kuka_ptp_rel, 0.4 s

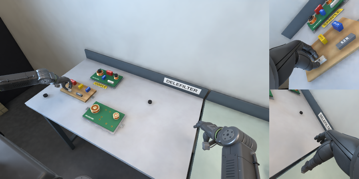R joints 115 79 -118 80 117 -56 -37, 524 -473 153, 0 0 -100, 86 50 0, 81, tips 13 -10 103, 18 89 104, 3 90 105, -11 90 102, -24 88 86. L joints 63 75 -77 103 58 -48 39, 534 377 38, 0 0 -100, -100 0 0, 11, tips 13 -29 105, 20 -53 105, 5 -51 105, -8 -34 56, -18 -33 50. Torso joints 697. Base. Camera 144 -328 731, 62 30 -72, 46 -89 2

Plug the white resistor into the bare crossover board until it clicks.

L: PTP_REL {A1 -0.28, A2 -0.10, A3 0.04, A4 -0.22, A5 -0.12, A6 0.24, A7 -0.02}
L: GRIP(0.0)
L: SET_thumb({thumb_x -0.3, thumb_y -4.3, thumb_z -1.5})
L: SET_index({index_x 0.1, index_y 0.7, index_z -0.8})
L: SET_middle({middle_x 0.1, middle_y 1.4, middle_z -1.3})
